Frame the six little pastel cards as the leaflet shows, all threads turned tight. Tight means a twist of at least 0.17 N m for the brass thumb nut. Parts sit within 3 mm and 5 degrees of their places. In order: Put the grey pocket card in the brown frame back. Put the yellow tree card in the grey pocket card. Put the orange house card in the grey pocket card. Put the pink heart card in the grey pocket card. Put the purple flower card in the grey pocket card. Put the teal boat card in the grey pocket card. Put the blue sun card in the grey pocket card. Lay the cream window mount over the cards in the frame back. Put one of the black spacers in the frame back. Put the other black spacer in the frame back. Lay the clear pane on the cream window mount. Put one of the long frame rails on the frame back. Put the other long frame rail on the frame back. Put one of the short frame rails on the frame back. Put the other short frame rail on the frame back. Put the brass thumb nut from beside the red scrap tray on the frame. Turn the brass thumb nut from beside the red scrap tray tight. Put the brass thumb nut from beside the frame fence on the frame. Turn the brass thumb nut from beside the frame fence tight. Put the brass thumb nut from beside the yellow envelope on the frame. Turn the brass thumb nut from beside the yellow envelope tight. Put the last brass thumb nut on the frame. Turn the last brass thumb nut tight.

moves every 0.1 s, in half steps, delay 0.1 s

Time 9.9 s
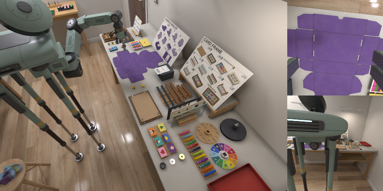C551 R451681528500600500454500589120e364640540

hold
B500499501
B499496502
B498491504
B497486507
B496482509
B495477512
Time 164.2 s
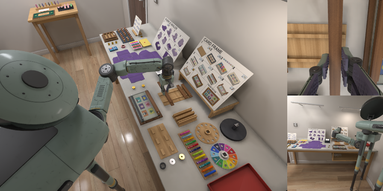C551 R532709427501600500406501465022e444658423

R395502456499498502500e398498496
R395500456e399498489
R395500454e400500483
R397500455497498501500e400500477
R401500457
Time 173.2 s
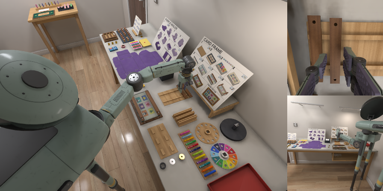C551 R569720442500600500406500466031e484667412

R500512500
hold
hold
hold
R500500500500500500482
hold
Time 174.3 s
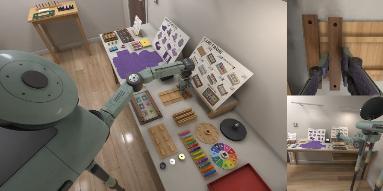C551 R569724442500600500406500466022e483668412

R500482500
R500460500
R500432500
R500416500
R494424499500504500500
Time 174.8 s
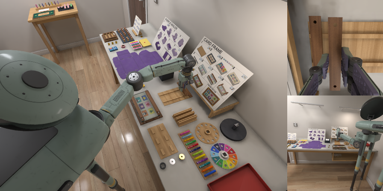C551 R569714442500600500406500466022e484664411

R483444499500510500500
R463472498500518500500e458478522
R442490497500530500500e431484538
R419500497500542500500e407492546
R402500495497552501500e393496544
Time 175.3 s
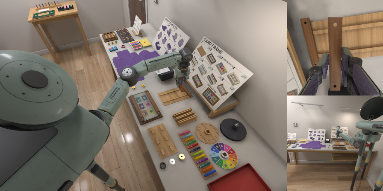C551 R559704442500600501401501483022e476657414

R393500493497558501500e384498538
R388500493497560501500e382502530
R385500494499560502500e383504522
R388500493499560502500e389508514
R388500493497560501500e391510505
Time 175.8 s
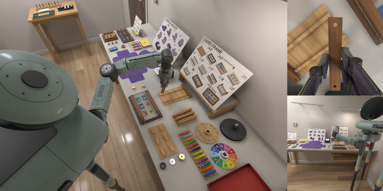C551 R531704440501600501406500535022e445657423

R388500493497560501500e390512498
R387500495499560502500e391516492
R390500494499560502500e400512486
R396502495499556502500e401492475
R405502495499552502500e410488470
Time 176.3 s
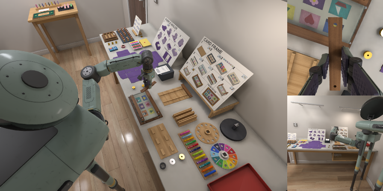C551 R502704438501600501438500578022e416660422

R425504495499540502500e433500477
R446512496497528501500e452512484
R470534499499516502500
R487552500499508502500
R497552501
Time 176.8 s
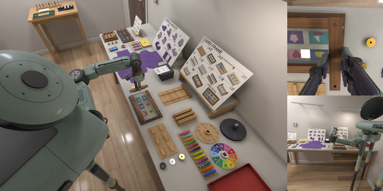C551 R486709437500600500462500592022e399661416

R500540500
R501522498
R500508500
hold
hold
R502502501
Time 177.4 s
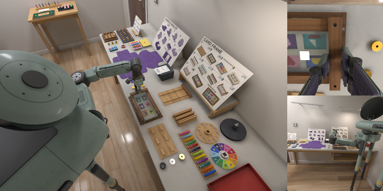C551 R486716437500600500462500593022e399666417

R502504501
R502508501
R500508500
R500506500
R500506500
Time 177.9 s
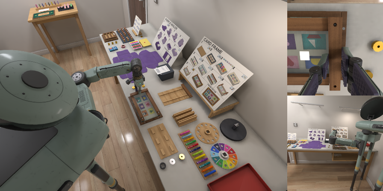C551 R486717437500600500462500593022e399667417

hold
hold
hold
R502502501
R502508501
R500510500501500498500
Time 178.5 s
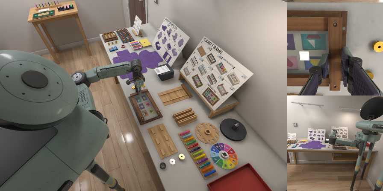C551 R487718437500600500462500593022e399667417

R497508501
R496504498
R497502496
R500502496
R503502499
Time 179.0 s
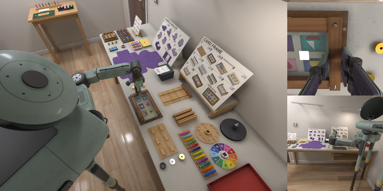C551 R486720437501600500462500593022e398669417

R504500502
R503500504
R501502503
R499504502e496496498
R498506499
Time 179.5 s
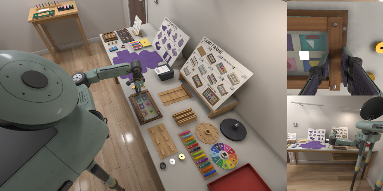C551 R487720437501600500462500593022e398669417

hold
hold
hold
R500500500500500500510
R502500501500500500504
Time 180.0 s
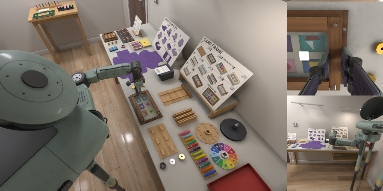C551 R486721437501600500462500593022e398668417

hold
R500500500
hold
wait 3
R502482501
R504464500498498499497
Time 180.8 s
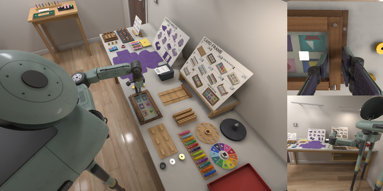C551 R487721437501600500462500593026e398668417

R518460500498490495500
R535466501496482489500
R556480503493472483500e526498510
R572490503490464480494
R581494503489460477500
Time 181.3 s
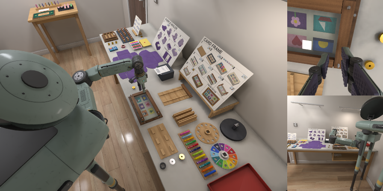C551 R496712438510599497448508585022e402666418

R585492503489456472500
R587492504489456472500e523520511
R587494504489456472495e524516509
R587494504489454472500
R585494503489456472500
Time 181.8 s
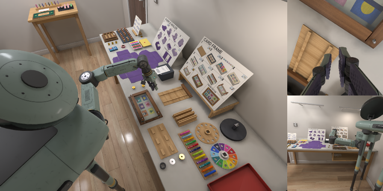C551 R519710439535594495424531557012e410671422

R586492506489456472500
R586492506489456472496e530512508
R587492504489456472500
R584492505489456472500
R587492504489454472500
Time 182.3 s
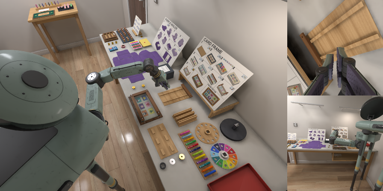C551 R541708440556583504418554520006e418675424

R587492504489454472495
R584492505491456473500e546506506
R580498505490460475500e550508506
R572512508493468481500
R564526511495476487500
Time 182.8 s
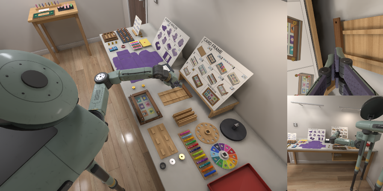C551 R564707441569570520432571483000e431678426

R548532512
R527532508500496496500
R511518505
hold
hold
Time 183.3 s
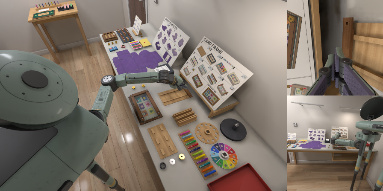C551 R573713443570567525438575477000e439684426

hold
R509514504e509498500
R521526508
R531534508
R532534511
R527528508
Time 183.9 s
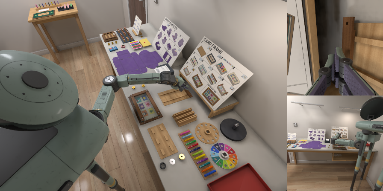C551 R576718445570567525438575477000e443685426

R519520507
R508510502502502501500
R496504500
R485500495
R475500492e474496503
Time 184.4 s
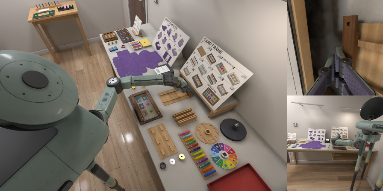C551 R580723446570567525437574478000e447688425

R469500490
R469500490
R472502489
R476500491
R486500493
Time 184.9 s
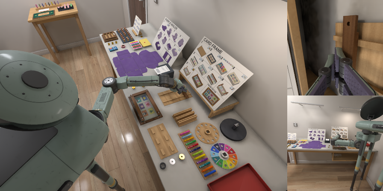C551 R573723443570567525437575478000e439688426

hold
hold
hold
R500484500
R498472499499500502500e504476502
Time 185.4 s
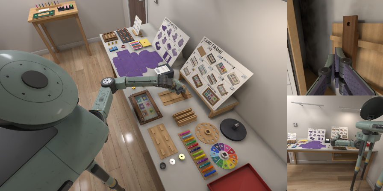C551 R571723443570567525437574478000e438688426

R498474499497500510500
R498484499493500519500
R498490499490500526500
R496490498489500532512
R496490498487500536500
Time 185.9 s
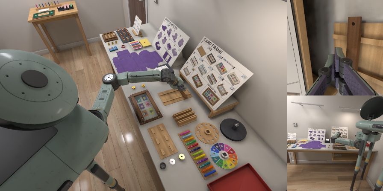C551 R570717442559578521427563474000e443680426

R496490498486500538523
R496492498487500536500
R495490497487500536518
R495490497487500536500
R495490497489500537500
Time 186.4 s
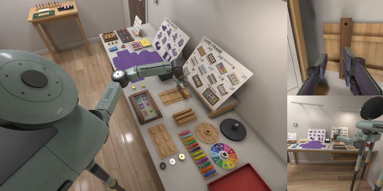C551 R569715442531595510411532468030e460670423

R496490498489500537500
R496490500489500532500
R496490498492500527500
R496494498495500520500
hold
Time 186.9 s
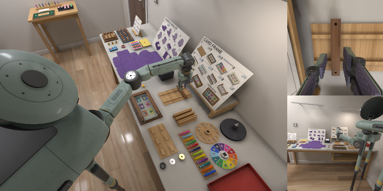C551 R568712441502600500406502467030e480665413

hold
hold
hold
R502516501
R502532501e496508503
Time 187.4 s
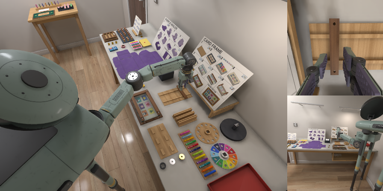C551 R568712441500600500406500467030e483664411

R502546501500498500500
R501548503
R502542501
R500528500
R500512500
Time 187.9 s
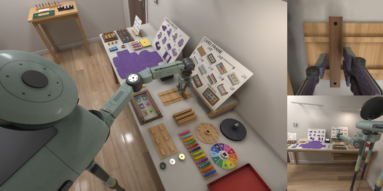C551 R568723442500600500406500466030e483669412

R500504500
hold
hold
R500500500500500500483
hold
hold
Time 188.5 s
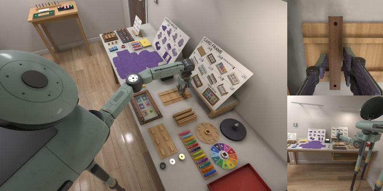C551 R568724442500600500406500466027e483670413

hold
hold
hold
hold
R500482500
R500460500
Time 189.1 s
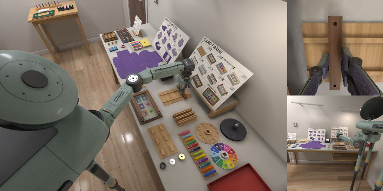C551 R568724442500600500406500466022e483670413

R500434500
R498418499
R494424495500504500500e502456492
R487444489500508500500
R474470476500518500500
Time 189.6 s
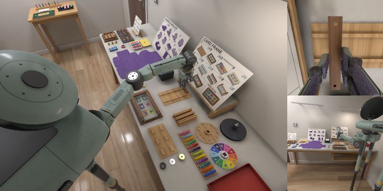C551 R568708441500600500406500467022e484662411

R458490462500530500500
R441498447500544500500
R428498437497552501500e414498536
R422500432497556501500e416498531
R417500427497558501500e416504527
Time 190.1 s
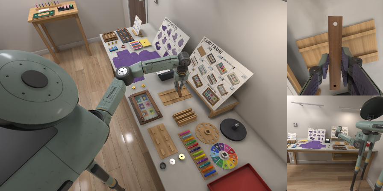C551 R556704430501600501400501498022e467659419

R416500425499560502500e419506521
R416500425498560504500e426506516
R416500425498560504500e432508512
R416500425497562501500e429494506
R417500427497560501500e429480499
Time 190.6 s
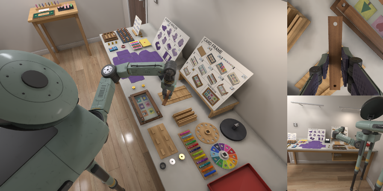C551 R534704410501600501413500549022e445660424

R417500427498560504500e436486498
R424500432498556504500e451506501
R431502436499552502500e457514502
R445504449497540501500
R458512462497530501500
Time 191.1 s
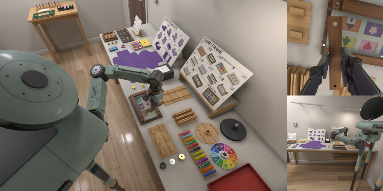C551 R513704392501600501449500586022e430659424

R477532478497518501500
R491552491499508502500
R497552496
R498540499
R500522500
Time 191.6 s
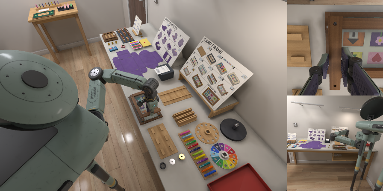C551 R507713387500600500462500593022e426666425

hold
hold
hold
R500500500
R500504500
R501508498
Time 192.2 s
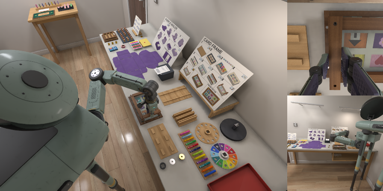C551 R507716387500600500462500593022e426667425

R500508500
R500506500
R500506500
Re498494499
R500502500
